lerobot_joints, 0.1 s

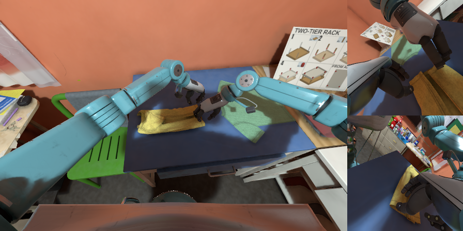R joints 74 46 -80 93 106 -58 -60, 470 -141 842, 0 5 -100, -9 99 5, 28, tips 15 25 124, 21 68 125, 4 69 125. L joints 70 -5 -59 50 66 -61 -32, 571 -102 844, 0 -2 -100, -29 96 -1, 23, tips 16 -29 123, 21 -65 124, 4 -70 125. Torso joints 271. Base. Head 0 55. Camera 155 0 1315, 57 0 -82, 0 -100 0
{"right_j1.pos": 74.2, "right_j2.pos": 45.6, "right_j3.pos": -80.5, "right_j4.pos": 92.9, "right_j5.pos": 106.3, "right_j6.pos": -58.4, "right_j7.pos": -60.2, "right_grip.pos": 29, "right_thumb_x.pos": 14.7, "right_thumb_y.pos": 25.4, "right_thumb_z.pos": 123.8, "right_index_x.pos": 20.8, "right_index_y.pos": 68.3, "right_index_z.pos": 125.0, "right_middle_x.pos": 3.9, "right_middle_y.pos": 68.5, "right_middle_z.pos": 125.1, "left_j1.pos": 70.0, "left_j2.pos": -5.1, "left_j3.pos": -58.5, "left_j4.pos": 50.0, "left_j5.pos": 66.0, "left_j6.pos": -61.1, "left_j7.pos": -32.2, "left_grip.pos": 24, "left_thumb_x.pos": 15.5, "left_thumb_y.pos": -29.0, "left_thumb_z.pos": 123.5, "left_index_x.pos": 20.9, "left_index_y.pos": -65.2, "left_index_z.pos": 124.4, "left_middle_x.pos": 4.3, "left_middle_y.pos": -69.7, "left_middle_z.pos": 124.7, "t1.pos": 271.1, "forward.pos": 0.0, "left.pos": 0.0, "turn_left.pos": 0.0, "pan.pos": -0.1, "tilt.pos": 54.9}

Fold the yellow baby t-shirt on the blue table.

{"right_j1.pos": 73.7, "right_j2.pos": 44.9, "right_j3.pos": -80.1, "right_j4.pos": 91.1, "right_j5.pos": 107.5, "right_j6.pos": -59.3, "right_j7.pos": -63.3, "right_grip.pos": 29, "right_thumb_x.pos": 15.0, "right_thumb_y.pos": 25.9, "right_thumb_z.pos": 123.8, "right_index_x.pos": 20.7, "right_index_y.pos": 68.4, "right_index_z.pos": 125.0, "right_middle_x.pos": 3.9, "right_middle_y.pos": 68.6, "right_middle_z.pos": 125.1, "left_j1.pos": 73.9, "left_j2.pos": -11.4, "left_j3.pos": -61.0, "left_j4.pos": 36.6, "left_j5.pos": 74.2, "left_j6.pos": -58.9, "left_j7.pos": -44.1, "left_grip.pos": 27, "left_thumb_x.pos": 15.5, "left_thumb_y.pos": -26.0, "left_thumb_z.pos": 124.5, "left_index_x.pos": 20.9, "left_index_y.pos": -68.2, "left_index_z.pos": 125.4, "left_middle_x.pos": 4.3, "left_middle_y.pos": -70.7, "left_middle_z.pos": 125.7, "t1.pos": 270.7, "forward.pos": 0.0, "left.pos": 0.0, "turn_left.pos": 0.0, "pan.pos": -0.1, "tilt.pos": 54.9}
